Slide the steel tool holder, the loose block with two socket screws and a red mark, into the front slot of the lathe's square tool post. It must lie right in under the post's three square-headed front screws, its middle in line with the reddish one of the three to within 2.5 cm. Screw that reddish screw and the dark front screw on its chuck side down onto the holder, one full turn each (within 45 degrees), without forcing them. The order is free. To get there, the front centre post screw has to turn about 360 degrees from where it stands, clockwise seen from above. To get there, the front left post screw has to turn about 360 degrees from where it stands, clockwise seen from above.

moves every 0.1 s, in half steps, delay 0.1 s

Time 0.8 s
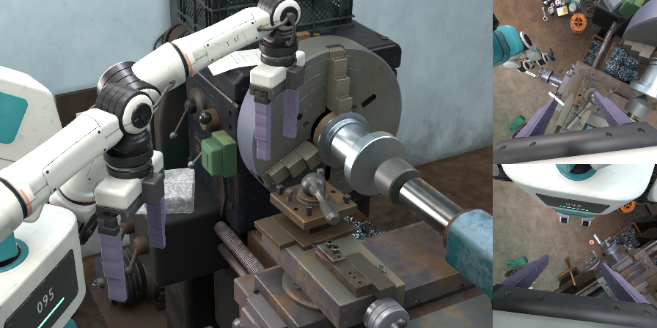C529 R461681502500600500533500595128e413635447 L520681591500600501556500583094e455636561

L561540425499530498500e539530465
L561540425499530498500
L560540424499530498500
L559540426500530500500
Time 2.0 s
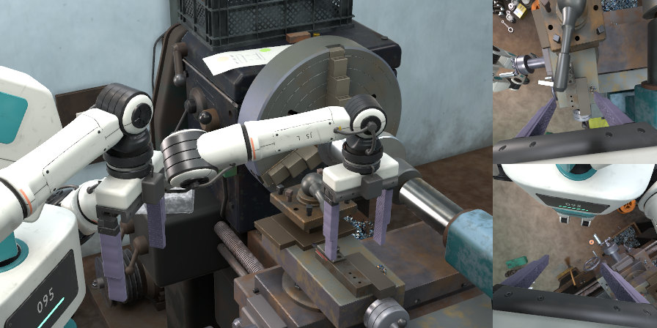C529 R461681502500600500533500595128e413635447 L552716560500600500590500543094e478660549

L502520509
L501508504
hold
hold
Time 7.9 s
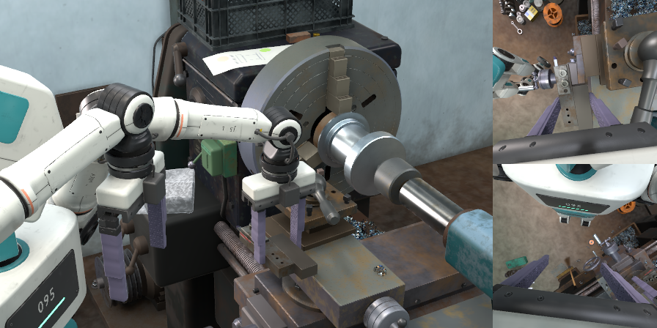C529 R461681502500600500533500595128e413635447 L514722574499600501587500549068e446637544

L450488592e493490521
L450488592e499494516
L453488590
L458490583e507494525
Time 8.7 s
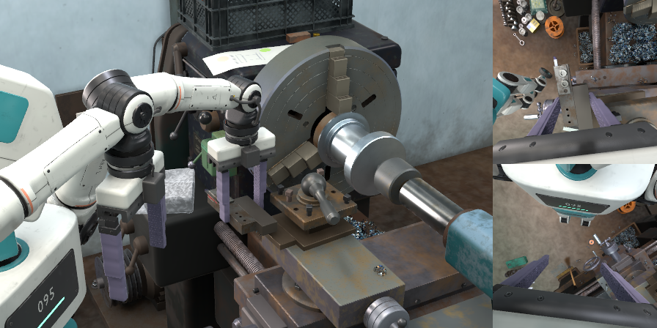C529 R461681502500600500533500595128e413635447 L500723607499600501587501549068e450635554

L513490507e510504510
Le504502505
L500488500
L499488498
hold
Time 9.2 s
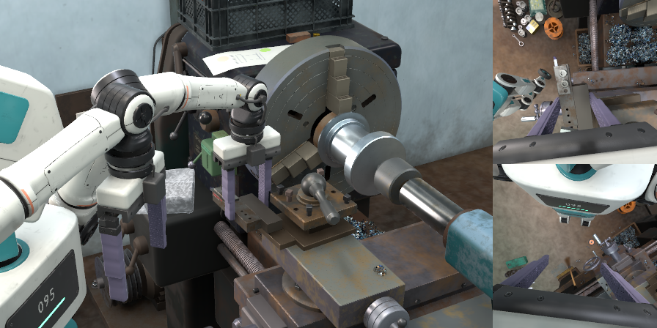C529 R461681502500600500533500595128e413635447 L502723608499600501587500549068e452636555

hold
hold
hold
L499490498
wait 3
L506494501
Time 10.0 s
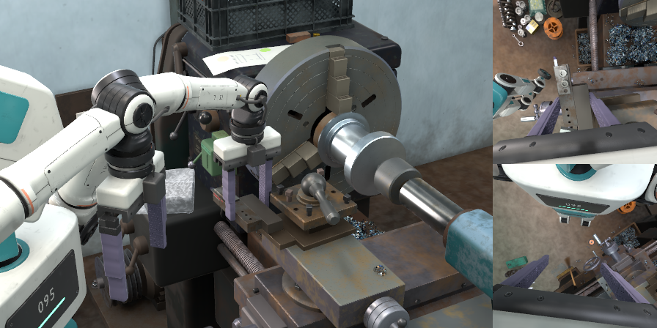C529 R461681502500600500533500595128e413635447 L502724608499600501587500549068e452636555

L512498503
L521500507
L523498510
L525494513
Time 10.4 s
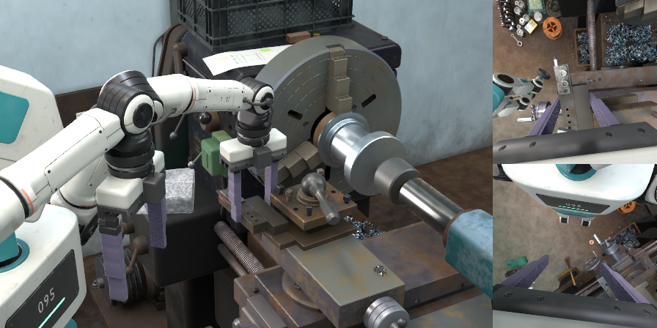C529 R461681502500600500533500595128e413635447 L506726610499600501587500549068e456637558

L527492515
L523492513
L516492508e511504514
L507494502e507502509
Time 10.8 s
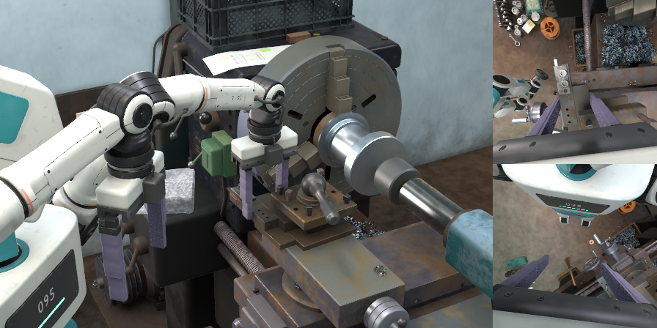C529 R461681502500600500533500595128e413635447 L512726613499600501587500549068e459639561

L501494502e502500503
Le501500502
L500494500
L500494500501498502500
L499494498
L499502498501498502512
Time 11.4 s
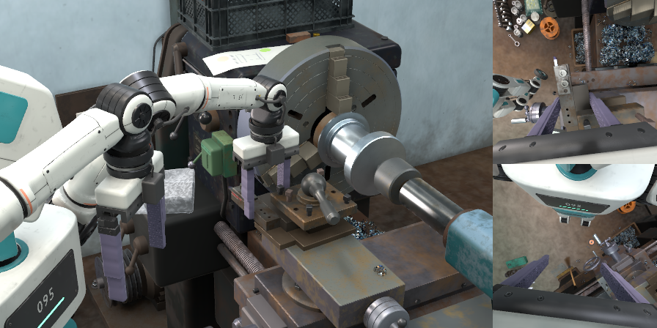C529 R461681502500600500533500595128e413635447 L512726613499600501587500549068e460639561

hold
hold
hold
hold
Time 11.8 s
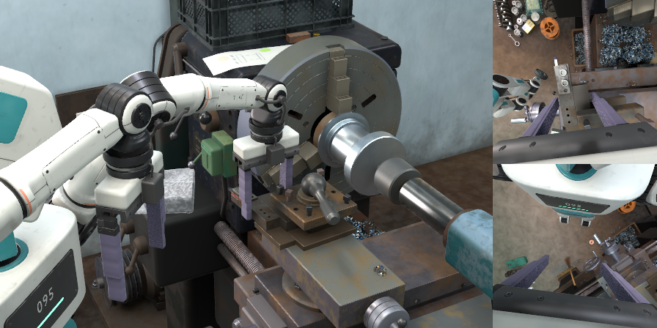C529 R461681502500600500533500595128e413635447 L512726613499600502587500550080e460639561

hold
L497502500
L493500508
L487500520
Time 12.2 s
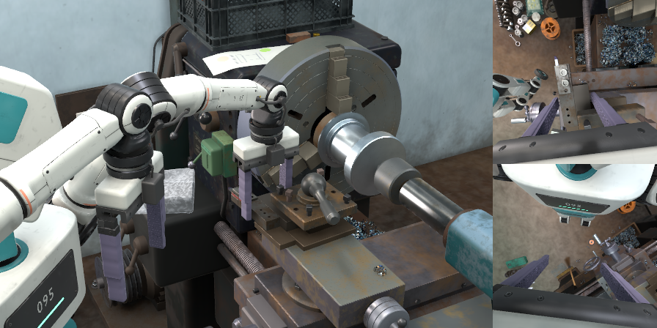C529 R461681501500600500533500595128e413635447 L511726613499600502587500550080e460639561

L477498536499500498500
L470496546496500498500e485486537
L471496540e483486533
L471498528500500500478
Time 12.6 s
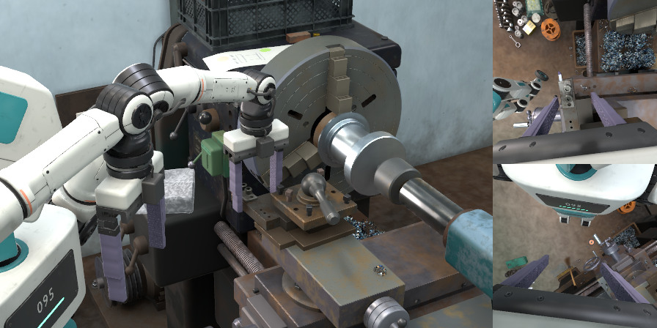C529 R461681502500600500533500595128e413635447 L505725622500600500587500550080e458637568

L473498511500500500500
L474500500
L486500498
hold
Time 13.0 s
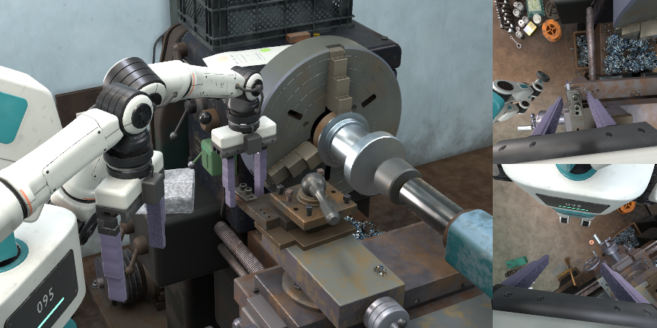C529 R461681502500600500533500595128e413635447 L500725623500600500587500550058e455635568

hold
L500500500500500500460
L499500498500500500460
L500500500500500500463
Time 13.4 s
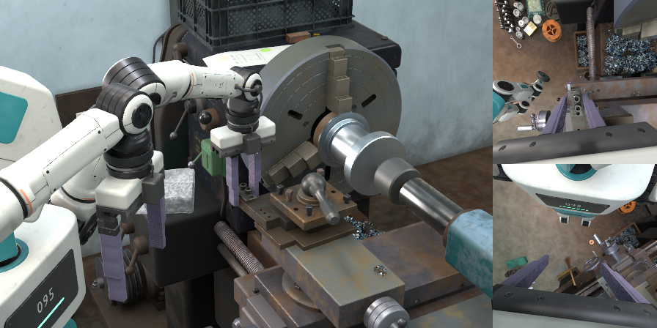C529 R461681502500600500533500595128e413635447 L501725623500600500587500550033e455635567

hold
L501498494
L506498488
L513496475
L522496463
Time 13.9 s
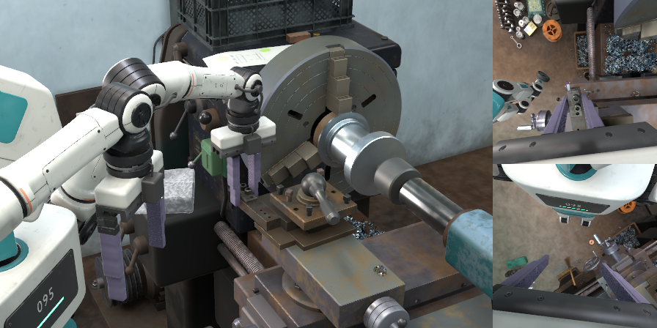C529 R460681502500600500533500595128e413635447 L502725621500600500586500550033e455636566

L525496458
L527498456
L522498463
L518500468e497500492
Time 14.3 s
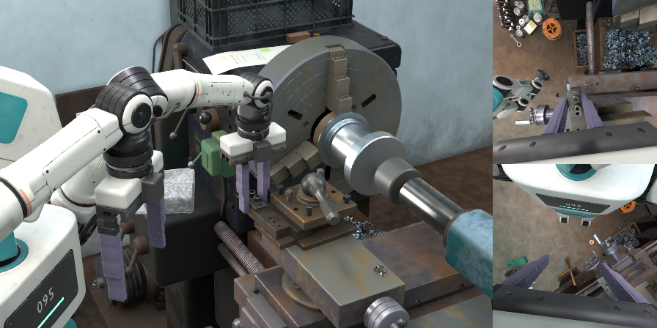C529 R461681502500600500533500595128e413635447 L506725613499600501587500550033e457637560

L513500477
hold
hold
hold
hold
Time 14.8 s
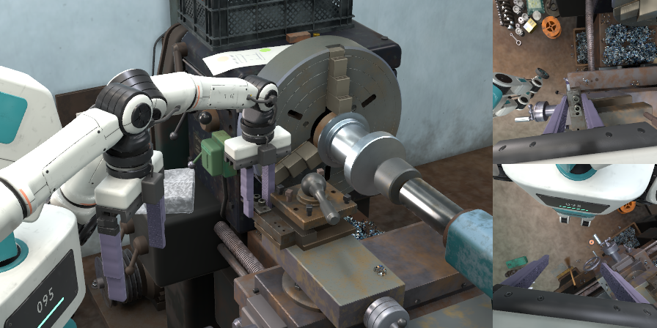C529 R461681502500600500533500595128e413635447 L508725611500600501587500550033e456637559

L500500497
L498498497499500498515
hold
hold
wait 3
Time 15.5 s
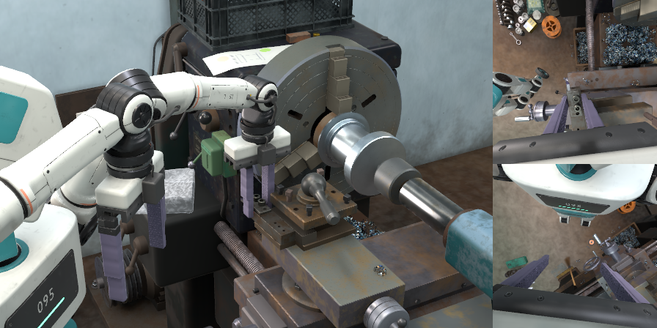C529 R461681502500600500533500595128e413635447 L508725610500600500586500550033e456637559

hold
hold
hold
L500488503
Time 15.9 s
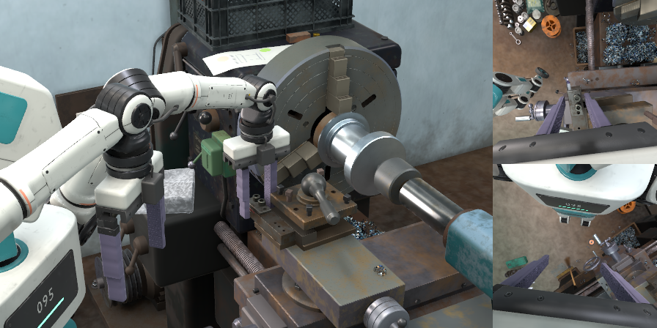C529 R461681502500600500533500595128e413635447 L507725610500600500587500550048e456637559

L500472503
L498450504
L498436504500494500472
L504436505500470500500e497498500
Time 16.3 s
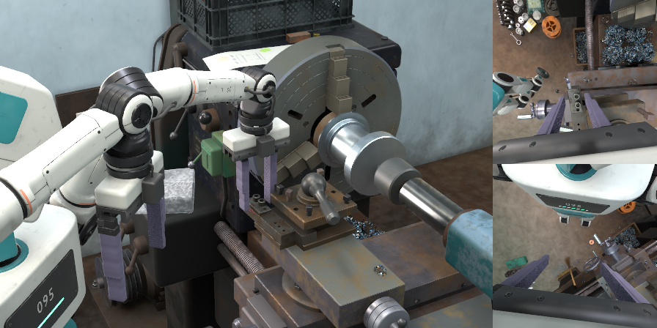C529 R461681502500600500533500595128e413635447 L507717611501600500586499550048e454636559

L511444501498444501500e514508495
L520460500498418501500e530520487
L525474496500400500500e539528482
L526484495500394500500e542532483
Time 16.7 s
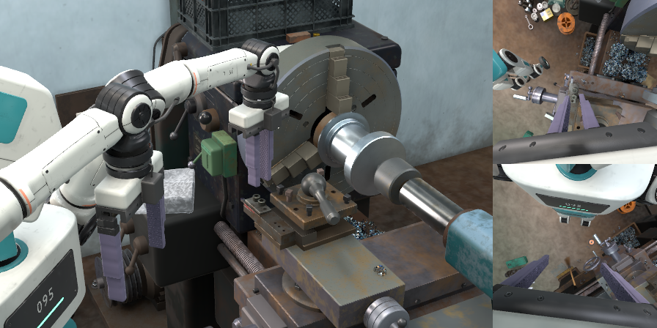C529 R461681502500600500533500595128e413635447 L510706611500600500552500585020e459639556

L527492492500394500500e542532485
L528500491498392501500e540534487
L525504490500396500500e539534488
L519506493500418500500e528526491
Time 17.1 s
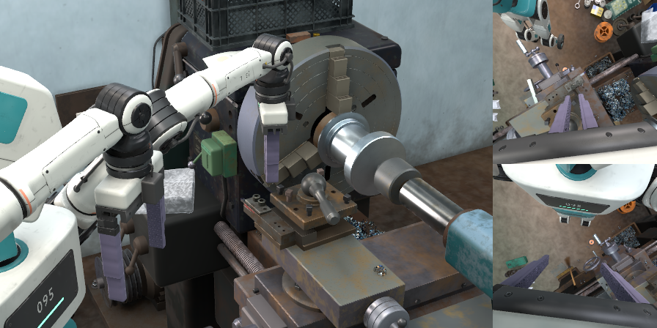C529 R461681502500600500533500595128e413635447 L516704609500600500473500596020e468647553

L514502495500446500500e518516497
L508500497499470498500
L504502499499488498500
L501500502500496500500
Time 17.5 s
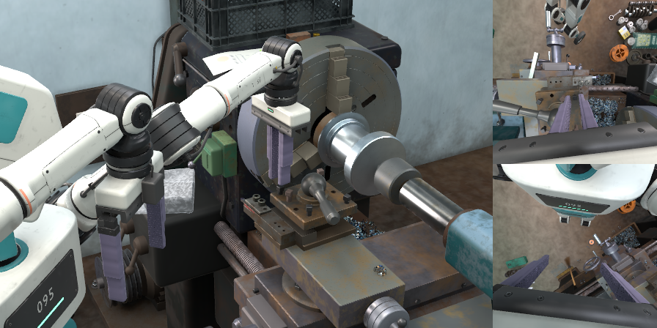C529 R461681502500600500533500595128e413635447 L519705608500600500441500581020e470649552

L500500500
hold
L500500500
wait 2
L501500502
L501502502
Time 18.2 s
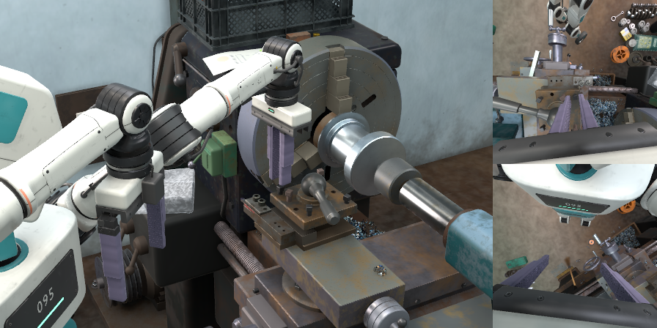C529 R461681502500600500533500595128e413635447 L519705608500600500440500580020e470650553

L501502502
hold
hold
hold
L500510500500502500500
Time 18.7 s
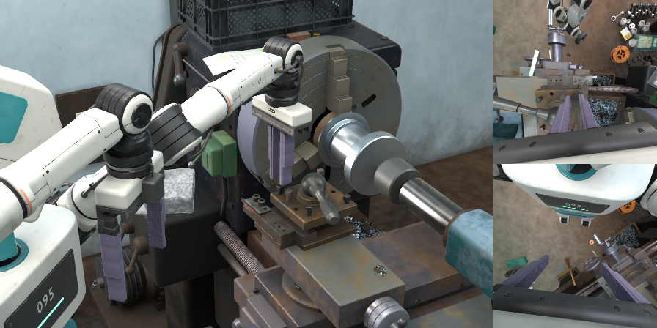C529 R461681502500600500533500595128e413635447 L519705609500600500440500580020e470650553

L500520500
L500526500500502500500
L500524500500504500500
L500514500
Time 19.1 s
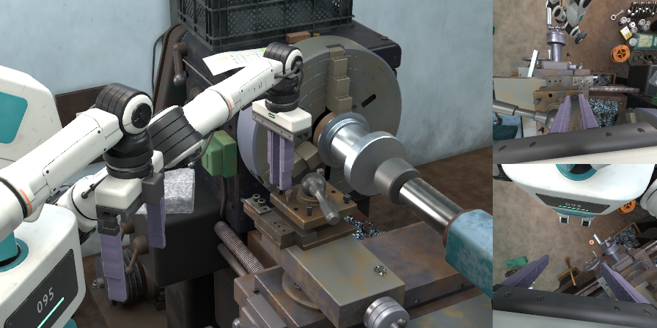C529 R461681502500600500533500595128e413635447 L519709609500600500441500581020e471651551

hold
hold
L500500500500500500497
hold
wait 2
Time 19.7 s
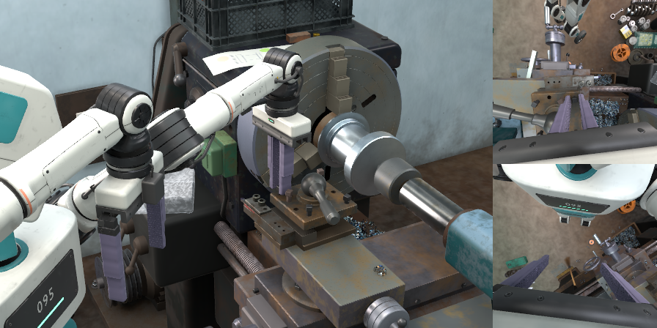C529 R461681502500600500533500595128e413635447 L519710609500600500442500582020e471651551

hold
L500500500500500500497
hold
L500500500500500500497
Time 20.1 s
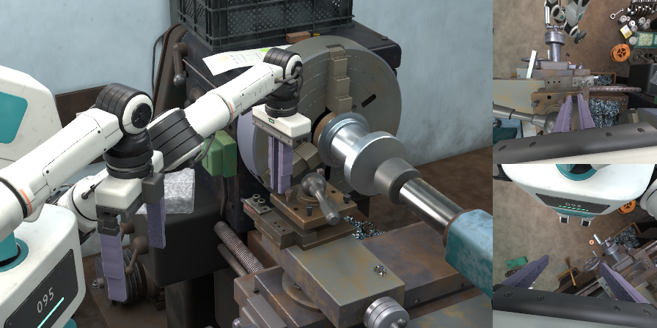C529 R461681502500600500533500595128e413635447 L519710609500600500442500582014e471651551

hold
L500500500500500500497
hold
hold
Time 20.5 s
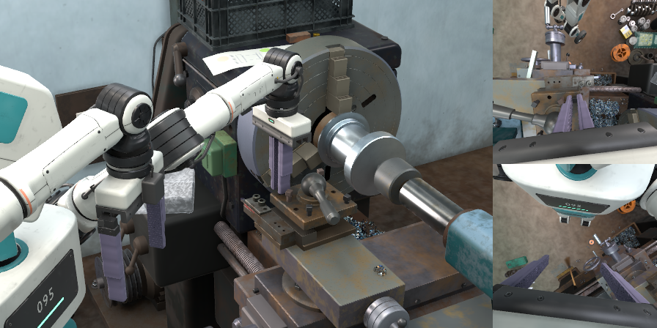C529 R461681502500600500533500595128e413635447 L519710609500600500442500582012e471651551

L500500500500506500507
L500500500500544500500
L500500500500584500500e481476515
L500500500500602500500
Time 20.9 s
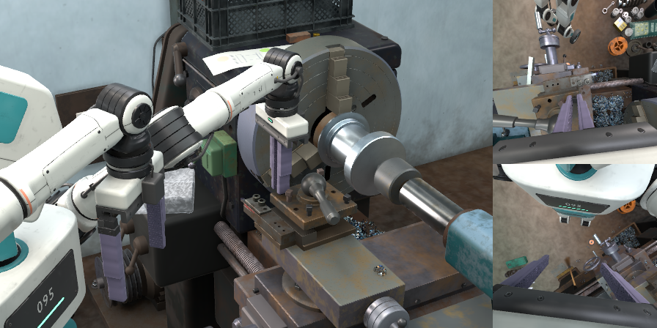C529 R461681501500600500533500595128e413635447 L519710609500600500472500596012e469649553

L500500500500604500500e476474521
L500500500500604500500
L500498500500604500500
L500498500500602500500e477474526
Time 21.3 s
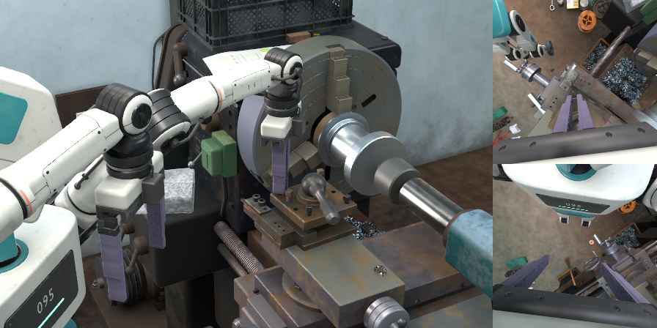C529 R461681502500600500533500595128e413635447 L519710609500600500549500587012e465644557

L500498500500604500500
L500498500499604498500e474476532
L500498500499604498500e481482525
L500498500500604500500e491492515
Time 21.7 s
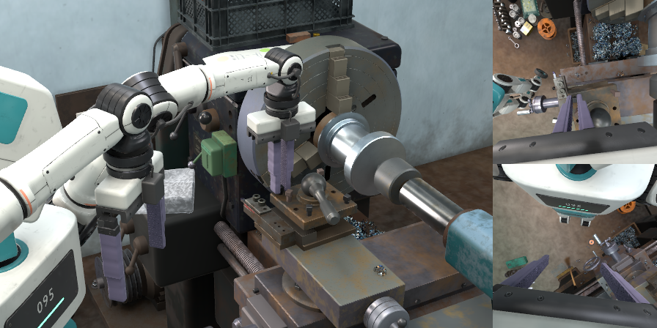C529 R461681502500600500533500595128e413635447 L519710609500600500597500526012e460639563

L500498500500604500500e496496508
L500498500500604500500e500500503
L500498500500604500500e500500500
L500498500500604500500e503502498
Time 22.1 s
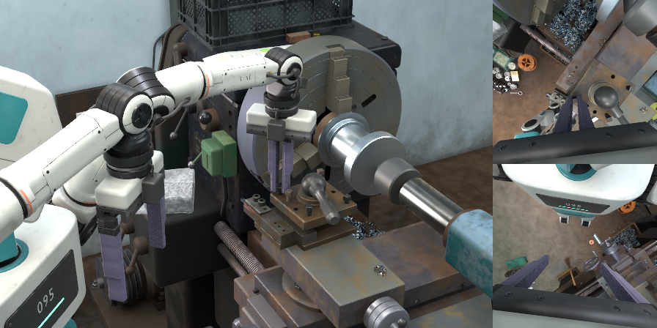C529 R461681502500600500533500595128e413635447 L519711609500600500586500449012e459638564

L500498500500604500500e502500499
L500498500500604500500e500498500
L500498500500604500500e500498500
L500498500500604500500e500500500
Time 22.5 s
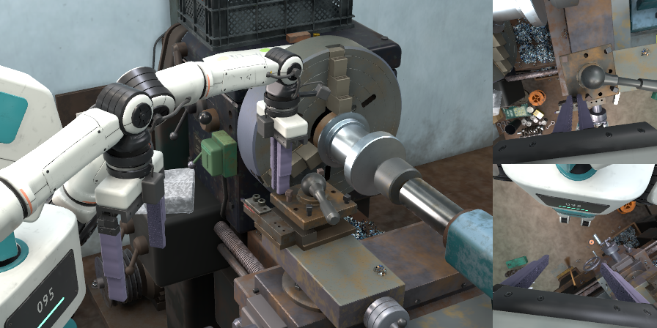C529 R461681502500600500533500595128e413635447 L519711609500600500524500403012e459638564

L500498500500604500500e500502497
L500498500500604500500e500500500
L500498500500604500500e498498501
L500498500500604500500e498500501
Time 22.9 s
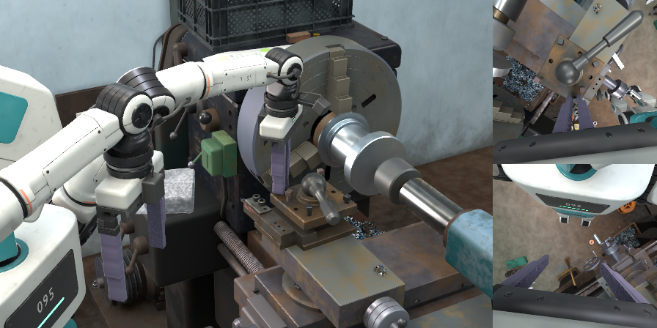C529 R461681502500600500533500595128e413635447 L519711609500600500447500415012e459638564

L500498500500604500500e498500501
L500498500500604500500e502502499
L500498500500604500500e502500499
L501498502500604500500e500498503
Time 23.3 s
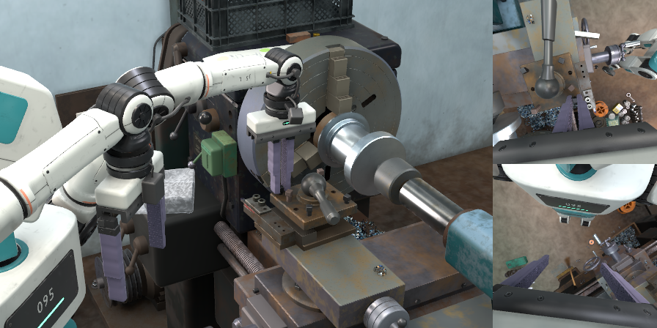C529 R461681502500600500533500595128e413635447 L519711609500600500402500479012e459638564

L501498502500600500500
L501498502500576500500
L501498502500548500500
L501498502500530500500
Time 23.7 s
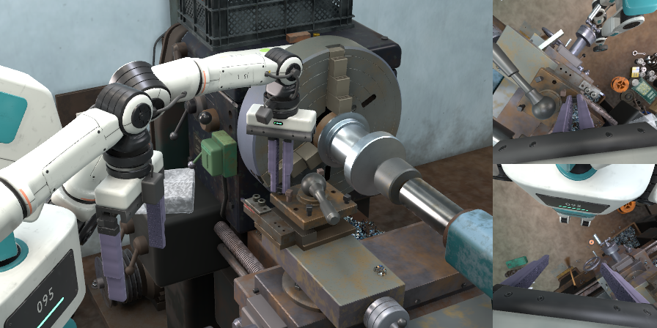C529 R461681502500600500533500595128e413635447 L519711609500600500407500536012e457636567

L500498500500522500500
L500498500500512500507
hold
hold
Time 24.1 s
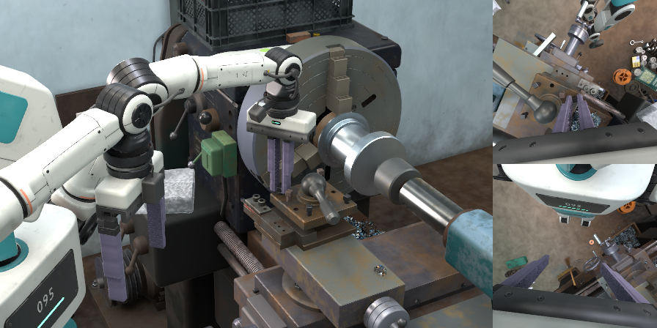C529 R461681502500600500533500595128e413635447 L519711609500600500410500544013e456636568

L500498500500500500507
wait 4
L500496500
hold
hold
L502496499500502500510
L502496499500502500506
hold
hold
L499498498500500500500
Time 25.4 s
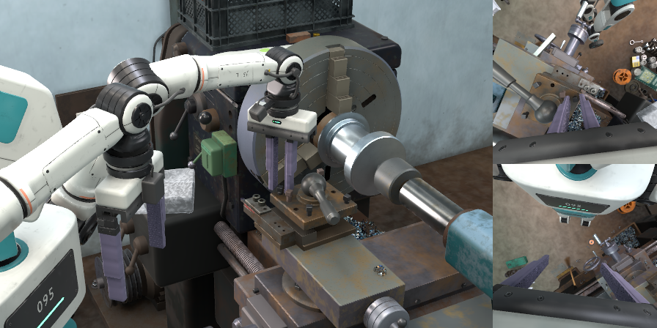C529 R461681502500600500533500595128e413635447 L519710609500600500411500545023e456636568

hold
L498496501500496500500
L498484501500492500500
L499474498500474500500
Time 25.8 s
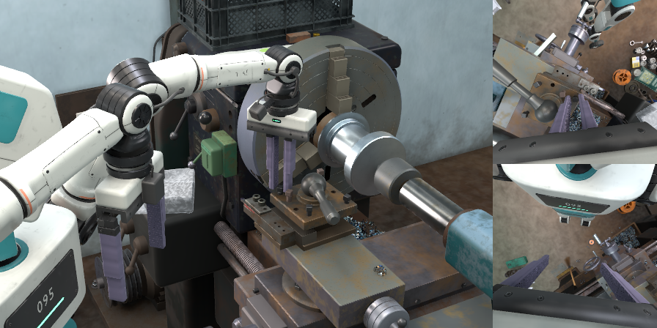C529 R461681502500600500533500595128e413635447 L519708609500600500409500542019e456636568

L499474496500446500500
L501480494500420500500
L504484492500400500500
L503490490500390500500
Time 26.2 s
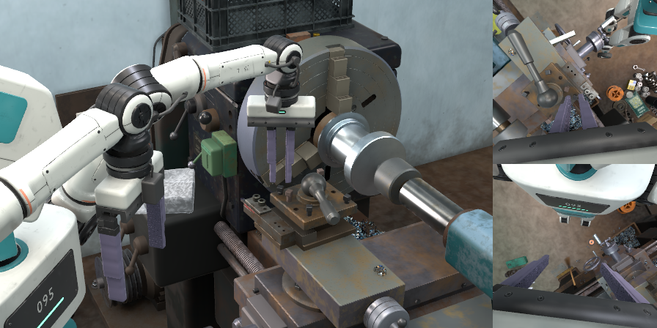C529 R461681502500600500533500595128e413635447 L519703608500600500401500487019e459638562

L503494490500388500500
L503498490500388500500
L503500490500388500500
L503500490500388500500e520524477
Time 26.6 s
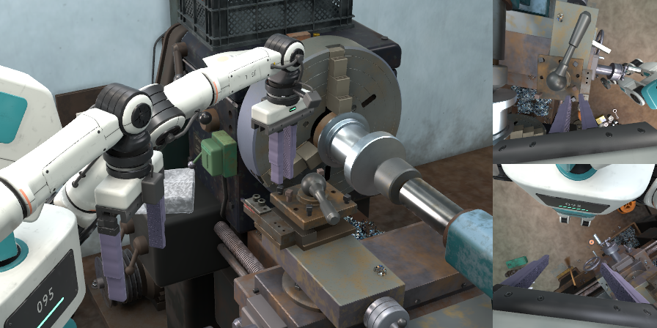C529 R461681502500600500533500595128e413635447 L520703605500600500445500416019e465644555

L504500489500388500500e518522481
L504500489500388500500
L505502491500388500500
L507502492500388500500
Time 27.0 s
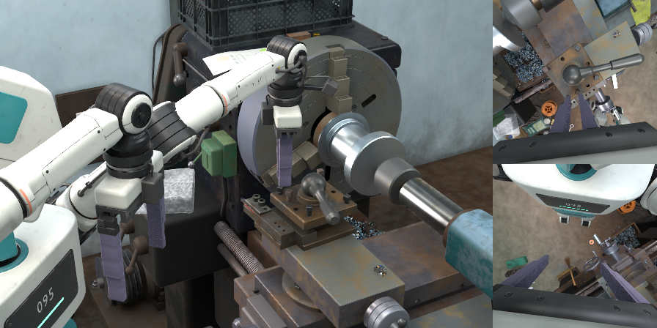C529 R461681502500600500533500595128e413635447 L521703603500600500527500404019e470650550

L508502491500388500500
L509502493500400500500
L509502495500424500500
L506502498500452500500e504506499
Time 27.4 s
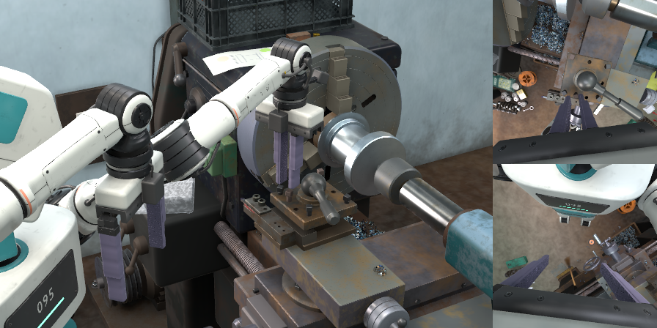C529 R461681502500600500533500595128e413635447 L523703602500600500585500447019e474656548

L503500500500476500500
L502500499
hold
L500500500500500500500
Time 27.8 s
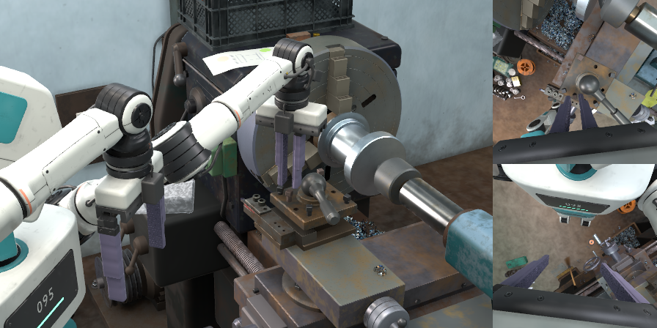C529 R461681502500600500533500595128e413635447 L523703601500600500590500456019e474656548

hold
hold
L500510500500504500500
L500522500500506500500
L502526499500508500500
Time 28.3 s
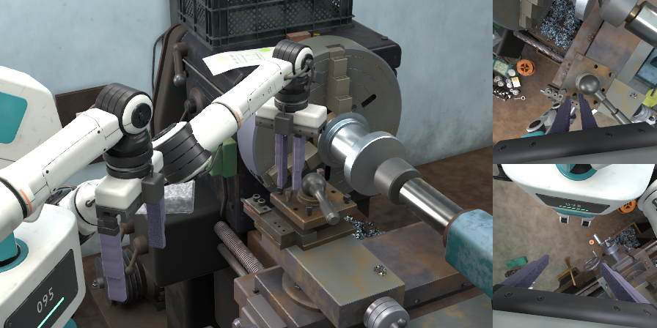C529 R461681502500600500533500595128e413635447 L523705602500600500589500454019e475656548

L499524498500508500500
L500514500
L500504500
hold
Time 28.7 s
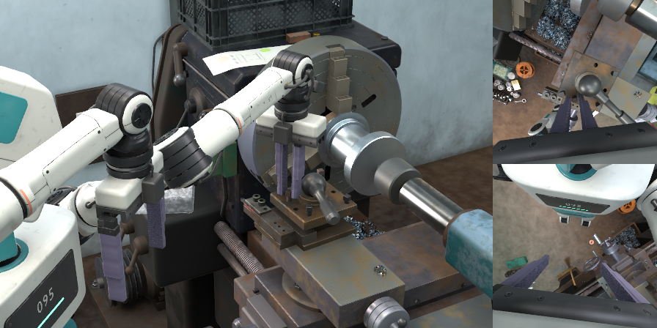C529 R461681502500600500533500595128e413635447 L523709601500600500587500451019e475657546

L500500500500500500497
hold
hold
L500500500500500500497
hold
